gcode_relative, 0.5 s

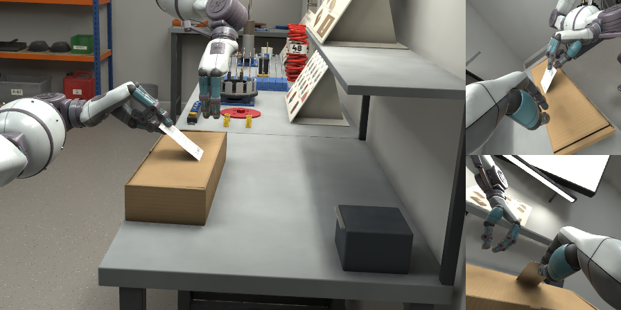R 646 -6 883, 86 0 -50, 49 -22 84, 0, tips 21 50 153, 25 66 155, 9 54 84. L 741 138 889, 0 0 -100, 4 100 0, 7, tips 22 -44 153, 30 -72 154, 6 -72 155. Base. Camera 848 -1324 1221, -3 96 -29, 100 5 4

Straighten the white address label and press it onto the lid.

T1 G91 G1 X16.5 Y0.7 Z32.2
T2 G91 G1 X0.0 Y0.0 Z0.0 A0.0 B0.0 C0.0 S7.4
